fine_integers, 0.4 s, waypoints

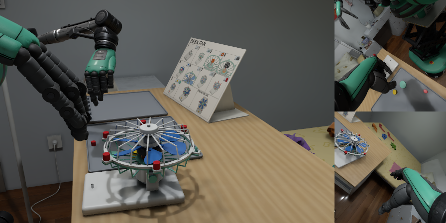R 419 -239 322, 0 0 -100, 91 42 0, 96, tips 15 -12 123, 21 106 124, 4 106 125, -13 107 122, -28 104 102. L 366 305 181, 1 1 -100, 11 99 1, 12, tips 15 -28 125, 15 -66 126, 6 -43 74, -10 -40 66, -22 -39 60. Base. Camera 574 -510 442, -2 94 -34, 100 2 -1
41943,-23906,32180,16978,26432,-6,9600,1496,-1207,12305,2110,10568,12423,397,10635,12532,-1253,10671,12162,-2815,10437,10222,36639,30528,18072,1738,31238,94,1152,1509,-2801,12452,1521,-6599,12573,622,-4307,7436,-964,-4049,6563,-2161,-3883,5992,0,0,0

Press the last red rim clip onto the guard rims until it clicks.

41961,-23934,32166,16974,26421,-23,9600,1492,-1200,12307,2112,10562,12425,393,10631,12533,-1256,10666,12164,-2816,10434,10224,32536,36850,10815,-3121,31305,107,1171,1553,-2776,12450,1509,-6579,12567,610,-4318,7458,-973,-4035,6488,-2145,-3884,6004,-3,-2,-1
